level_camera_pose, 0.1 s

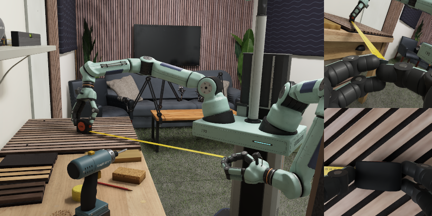R -391 403 1538, -3 90 -43, -86 19 47, 65, tips 0 -44 176, 15 42 178, -15 45 178. L 267 456 1169, -68 -1 73, 68 -38 63, 0, tips 0 9 159, 15 -7 162, -15 0 158. Camera 481, 0 20 98, 100 -2 0
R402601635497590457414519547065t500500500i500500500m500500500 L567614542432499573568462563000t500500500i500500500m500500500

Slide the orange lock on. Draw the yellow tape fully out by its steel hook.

R400601636496590458414519548050t500530492i500476495m500475495 L569615542432499573568463563000t500497498i500503497m500500502
